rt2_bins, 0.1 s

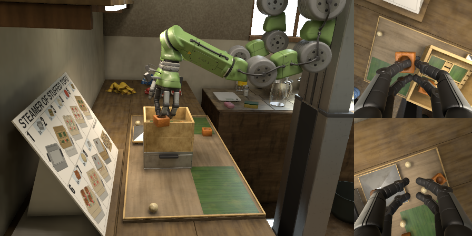R 575 -277 943, 28 -9 -95, -30 -96 0, 13, tips 18 -14 147, 18 14 146, -18 14 146, -18 -14 146. L 561 179 1013, 11 15 -98, 35 -93 -10, 3, tips 18 9 147, 18 -10 147, -18 -7 146, -18 7 146. Base. Camera 643 1201 1369, -11 -93 -34, -99 11 4

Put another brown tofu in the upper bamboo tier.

0 128 128 128 128 128 128 229 128 128 128 128 128 128 128 128 128 128 128 128 128 114 131 126 127 115 254 128 128 128 128 128 128 128 128 128 128 128 128 128 128 128
